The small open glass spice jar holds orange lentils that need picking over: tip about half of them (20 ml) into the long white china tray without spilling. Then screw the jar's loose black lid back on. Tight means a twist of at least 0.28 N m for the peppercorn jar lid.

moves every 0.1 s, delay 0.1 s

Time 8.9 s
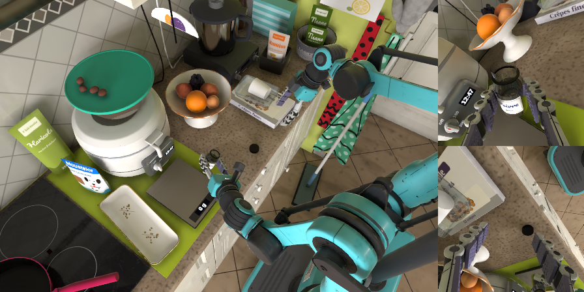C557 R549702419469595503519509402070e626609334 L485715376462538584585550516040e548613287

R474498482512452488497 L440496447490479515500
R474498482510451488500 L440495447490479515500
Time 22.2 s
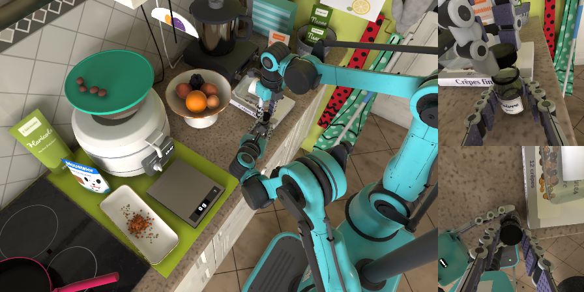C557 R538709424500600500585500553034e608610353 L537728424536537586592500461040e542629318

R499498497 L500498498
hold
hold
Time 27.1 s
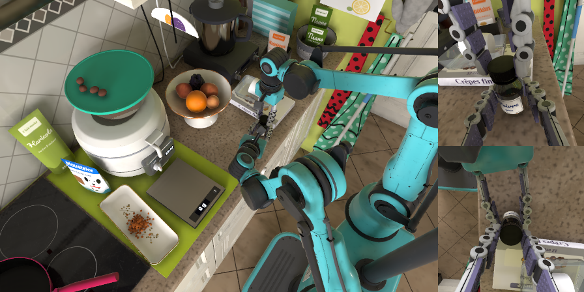C557 R538713423500600500442500582034e607610354 L537728423537538585592500460040e542629318

R500499499500561500500
R500499499500557500500 L500498499500496500500
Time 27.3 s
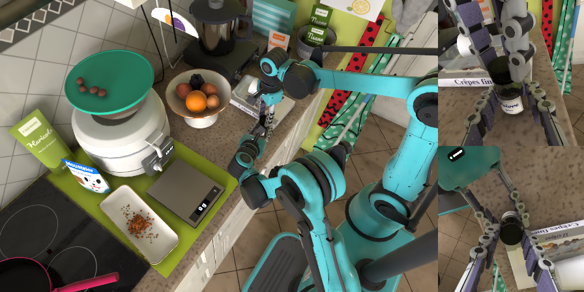C557 R538713423500600500472500596035e607610354 L537728423539537584591500458040e541629318

R500499499500554500500
R502499499500551500500
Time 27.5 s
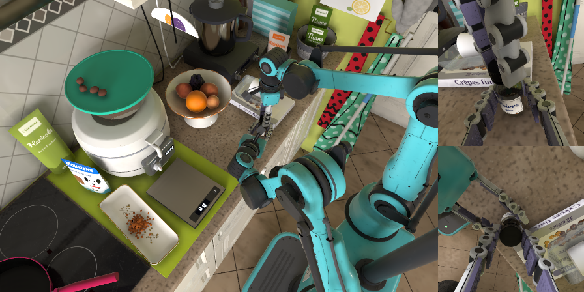C557 R537713423500600500501500600035e607611354 L538728423537538585592501460040e542629318

R501499499501550500500
R500498498501547500500
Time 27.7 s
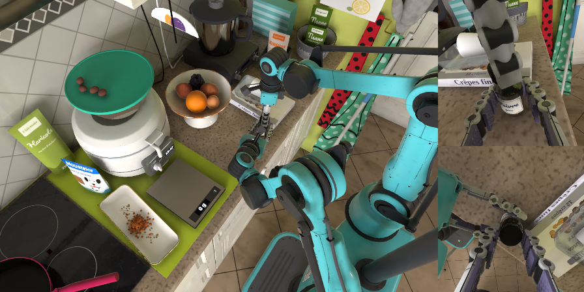C557 R538713423500600500527500596035e607610354 L537728423537538585592500460040e542629318

R499499499500533500500
R500499499500520500500
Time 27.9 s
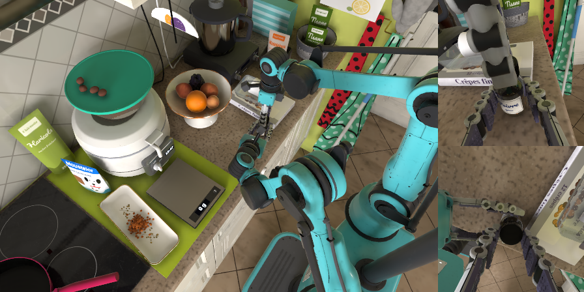C557 R538713423500600500546500589035e607610354 L537728423537538585592500460040e542629318

hold
hold
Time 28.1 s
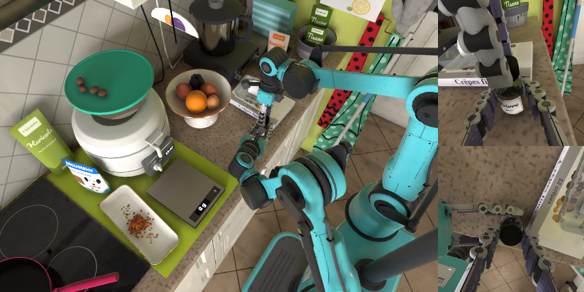C557 R538713423500600500551500586035e607611354 L537728423538538585591500460040e542629318

L500498499500495500500
hold
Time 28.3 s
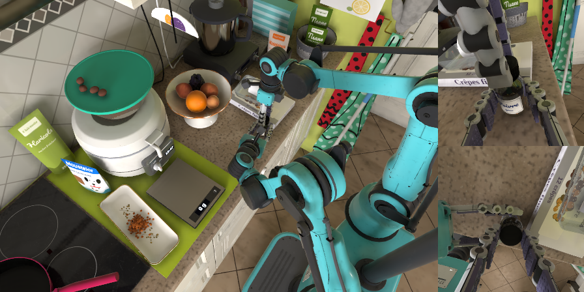C557 R538713423500600500552500586034e607611354 L537728423537537585592500460040e542629318

hold
hold
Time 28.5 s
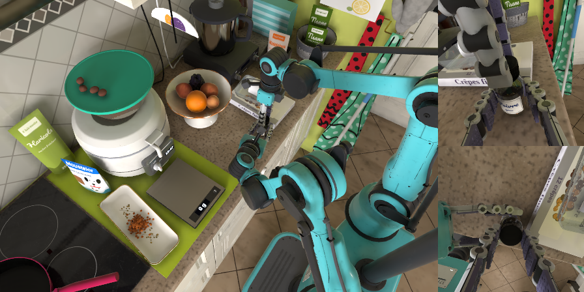C557 R538713423500600500552500586034e607611354 L538728423537537585592500460040e542629318

R500499499501503500513 L499498499
hold
hold
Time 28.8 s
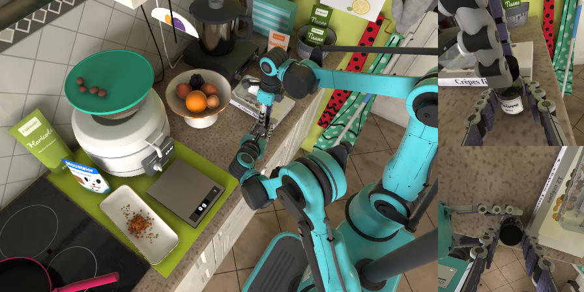C557 R538713423500600500552500586037e607610354 L537728423536537586592500461040e542628318

R500498498500503500500
hold
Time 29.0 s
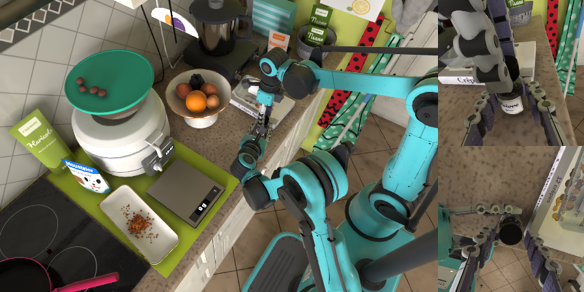C557 R538713424500600500553500585048e607610354 L537728423534538586593500464040e543628317

L501498499500501500500
R500498499500497500500 L500498499500502500500
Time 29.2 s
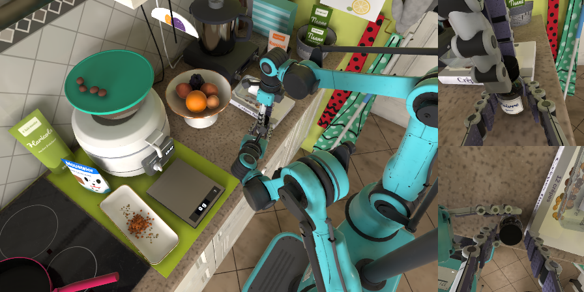C557 R538713423500600500554500584048e607611354 L537728423534538586593500464040e543628317

R501498499500481500500
R501498499500462500500
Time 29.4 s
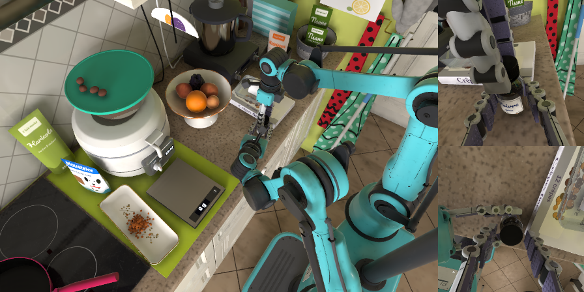C557 R538713423500600500552500585048e607611354 L537728423535538586593500463040e543628317

R500498498500448500500 L500498498501501500500
R500498498500441500500
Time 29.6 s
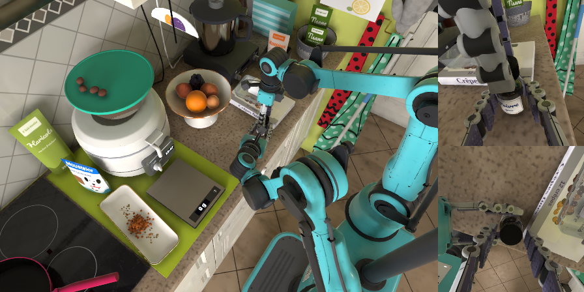C557 R538713424500600500532500595048e607610354 L537728423535538586593500462040e542628317

R500498498500438500500
R500498499500441500500
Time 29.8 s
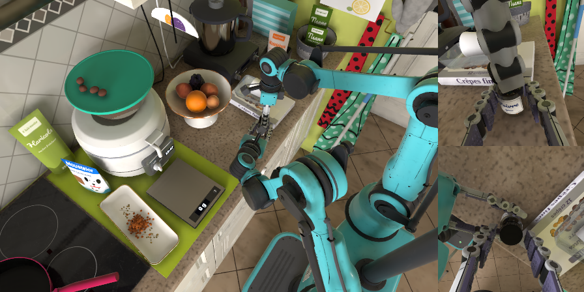C557 R538713423500600500500500600048e607610354 L537728423535537586592500462040e542628318

R500498499500457500500
R500499499500475500500
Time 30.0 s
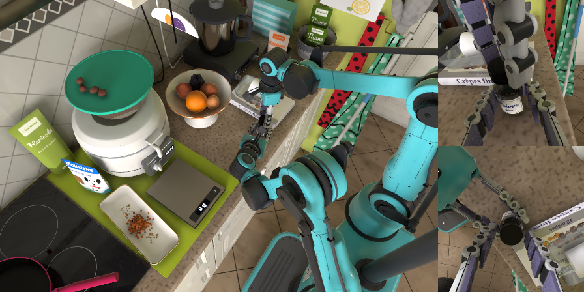C557 R538713423500600500468500595048e607610354 L537728423535537586592500462040e542628318

hold
R501499498500497500460
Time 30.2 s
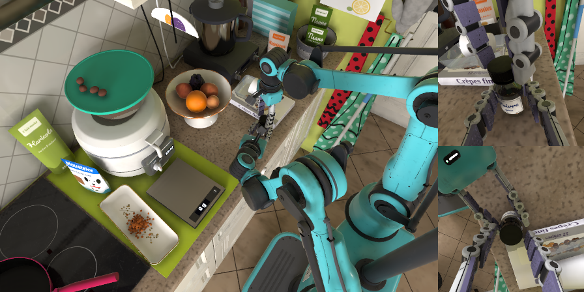C557 R537713423500600500456500590048e607610354 L537728423535537586592500462040e542628318

R501498498500499500460
R501498498500500500460
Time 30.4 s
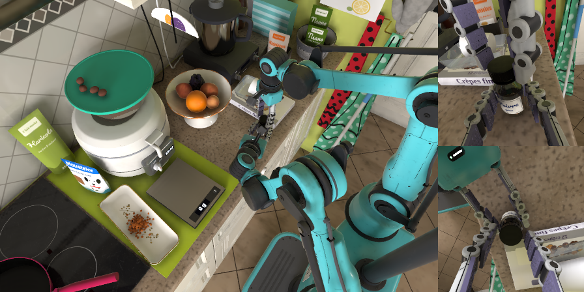C557 R538713423500600500454500589044e607610354 L537728423535537586592500462040e542628318

R500498499500500500464
hold
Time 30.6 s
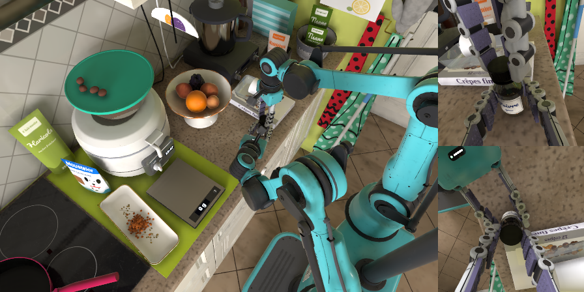C557 R538713423500600500454500589034e607610354 L537728423535537586592500462040e542628318

hold
R500498498500502500500
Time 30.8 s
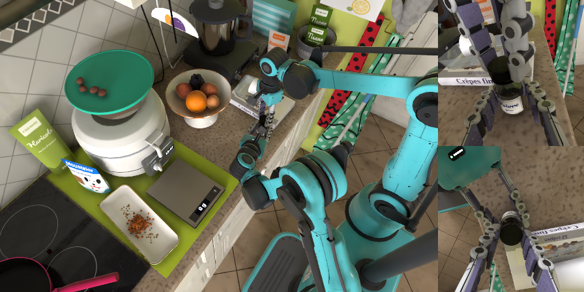C557 R538713424500600500454500589034e607610354 L537728423535537586592500462040e542628318

R500498498500512500500
R500498498500523500500
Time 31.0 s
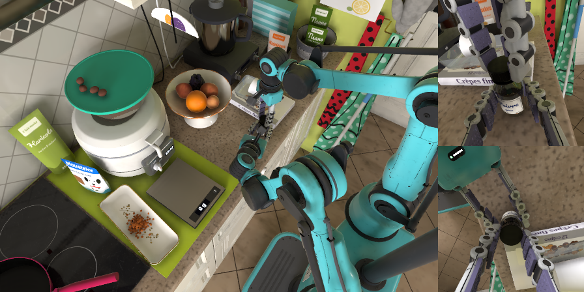C557 R538713423500600500456500590034e607610354 L537728423536537585592500461040e542629318

R500498499500533500500 L500498499500499500500
R500498499500539500500
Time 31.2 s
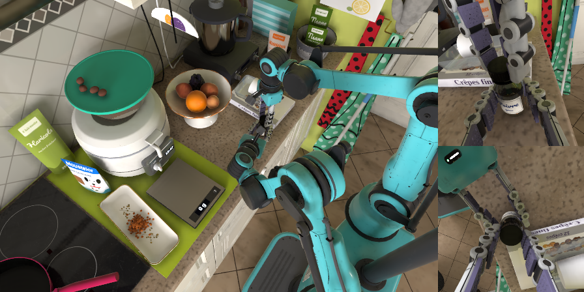C557 R537713423500600500469500595035e607611354 L537728423539537584591500458040e541629318

R501498499501541500500 L500498499500495500500
R502498499501540500500
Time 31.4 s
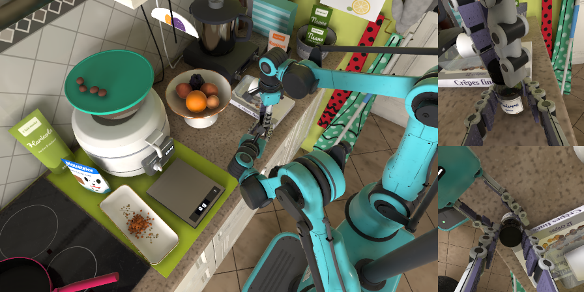C557 R537713423500600499490501600035e607611354 L538728423537537585591501459040e542629318

R502498499501540500500
R501498499501541500500
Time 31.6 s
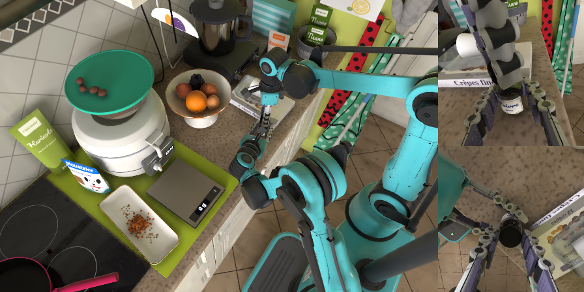C557 R537713423500600500510500600035e607610354 L538728423538537585591501459040e542629318

R501498499500542500500
R501498498500538500500
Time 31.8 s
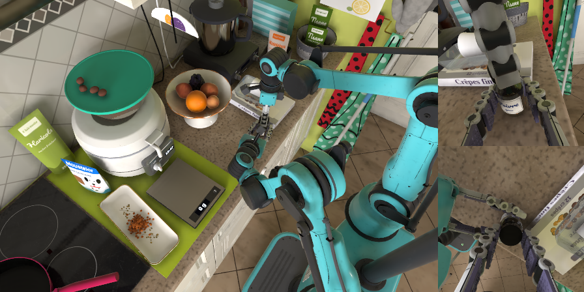C557 R538713423500600500532500595035e607610354 L537728423537538585592500460040e542629318

R500498499500528500500
hold
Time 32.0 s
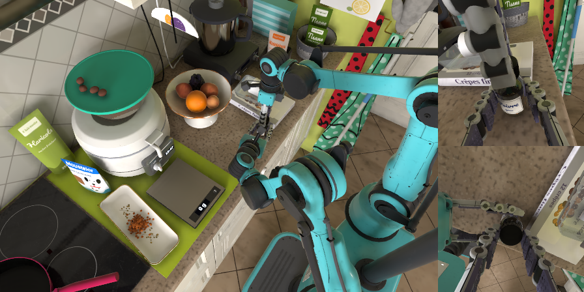C557 R538713423500600500547500588035e607610354 L537728423538537585591500459040e542629318

L499498499500495500500
hold
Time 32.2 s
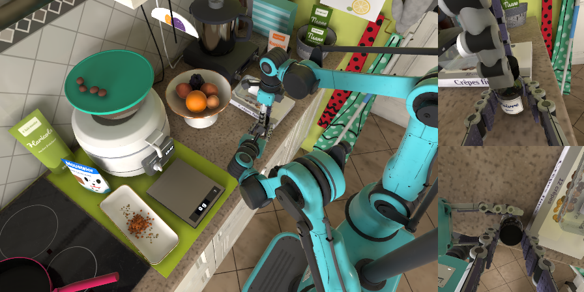C557 R537713423500600500551500586035e607611354 L537728423538537585591500459040e542629318

hold
hold
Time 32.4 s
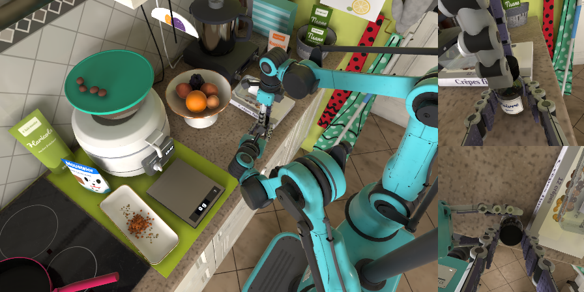C557 R538713423500600500551500586035e607611354 L537728423537537585592500460040e542629318

R500499499500504500527
L500498499500496500500
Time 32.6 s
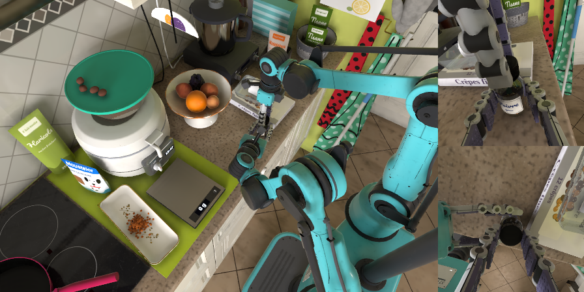C557 R537713423500600500551500586034e607611354 L537728423537537585592500460040e542629318

hold
R501498498 L502498498
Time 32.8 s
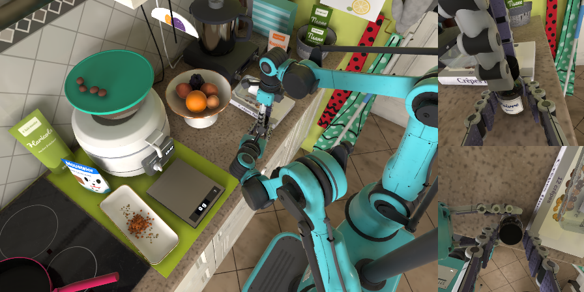C557 R537713424500600500553500585062e607611354 L537728423534538586593500464040e543628317

hold
L500498499500502500500
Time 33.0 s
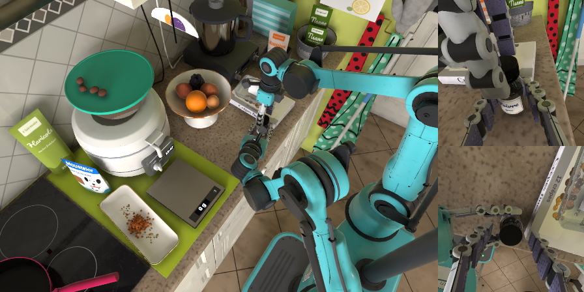C557 R538713423500600500554500584062e607611354 L537728423533538586593500464040e543628317

L500499499500503500540
hold
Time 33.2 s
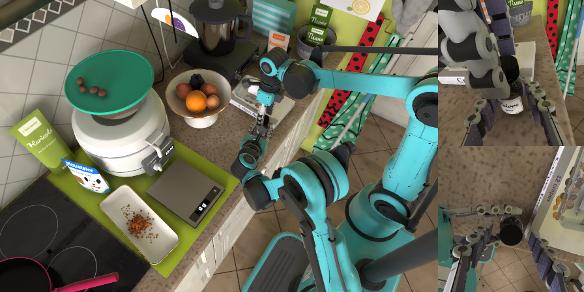C557 R538713423500600500554500584062e607611354 L537728423535538586593500463040e543628317

hold
hold
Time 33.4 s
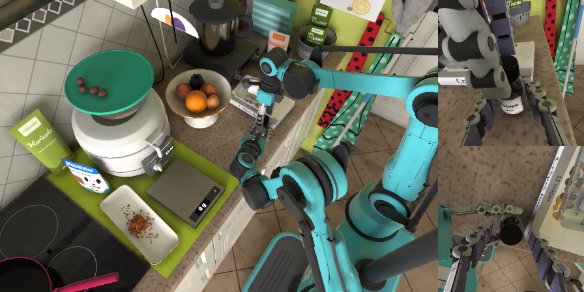C557 R538713423500600500554500584062e607611354 L537728423536538586592500462058e542628318

hold
hold
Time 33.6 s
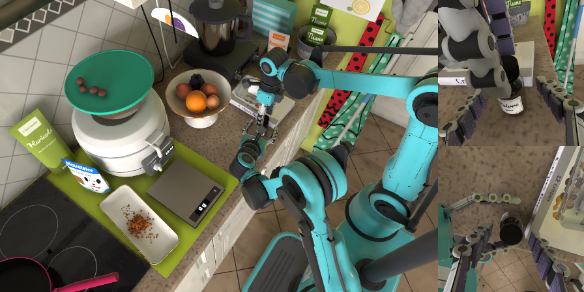C557 R538713423500600500554500584062e607611354 L537728423536538585592500461081e542628318

hold
R500498499
R500495499
R500486499 L500498498
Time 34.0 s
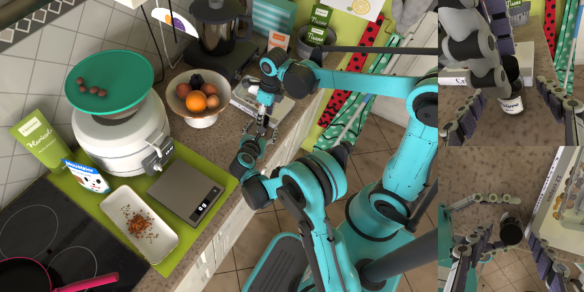C557 R538713423500600500554500584062e607611354 L537728423536538585592500461080e542628318

R500475498 L499497496
R501463498 L495493487
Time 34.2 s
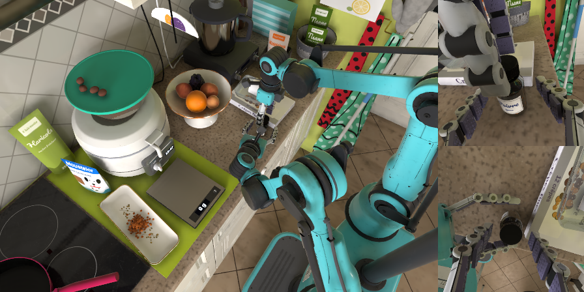C557 R538711424500600500554500584062e608610353 L537728423536538585592500461081e542628317

R501455498 L490488477
R500456498 L484483465
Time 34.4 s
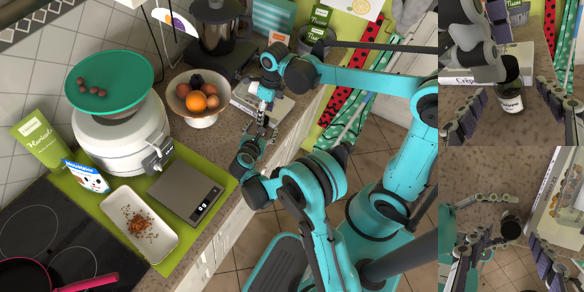C557 R538705424500600500554500584062e610610352 L536727421536538585592500461081e542627315

R500464498 L481480457
R500477498 L482480459
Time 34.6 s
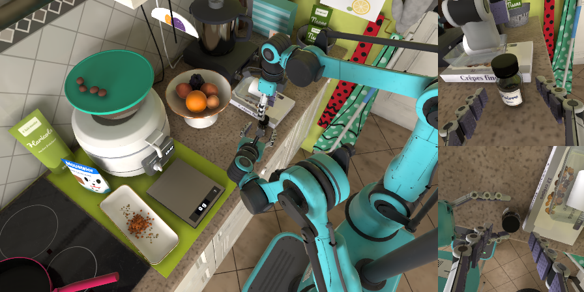C557 R538698423500600500554500584062e611609350 L534725416536538585592500462081e542624311

L486484466
R501494499 L491489478
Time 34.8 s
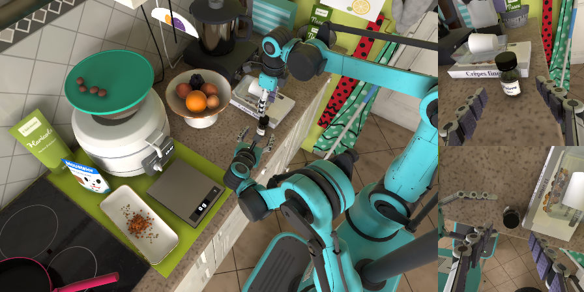C557 R538695423500600500554500584062e612609350 L531722409536538586592500462080e542622306

hold
hold
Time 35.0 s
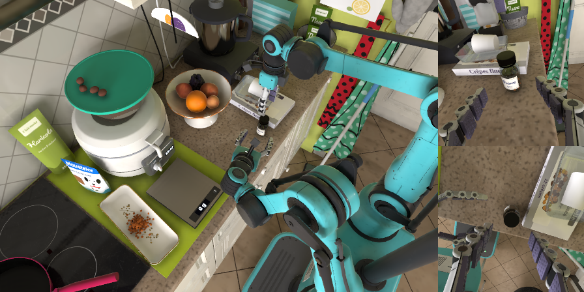C557 R538694423500600500554500584062e612609350 L530720405536538586592500462080e542621304

hold
hold
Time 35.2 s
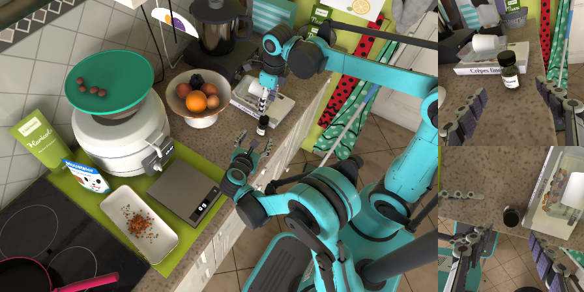C557 R538694423500600500554500584062e612609350 L530720405536538585592500461080e542620304

hold
hold
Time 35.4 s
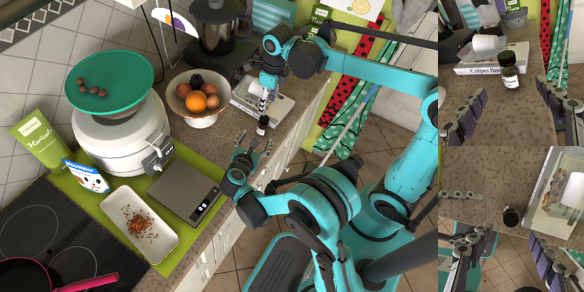C557 R538694423500600500554500584062e612609350 L530720405536538585592500461080e542620304

hold
hold
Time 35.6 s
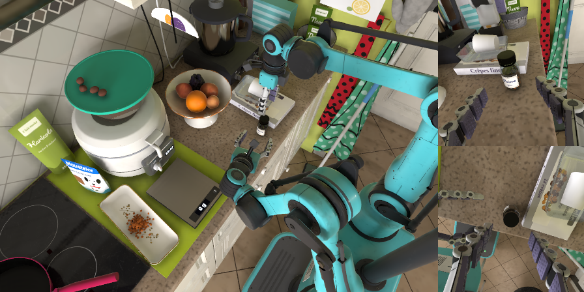C557 R538694423500600500554500584062e612609350 L530720405536538585592500461080e542620304

hold
hold
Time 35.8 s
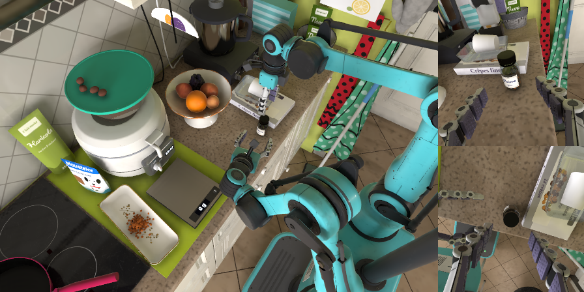C557 R538694423500600500554500584062e612609350 L530720405536538585592500461080e542620304

done
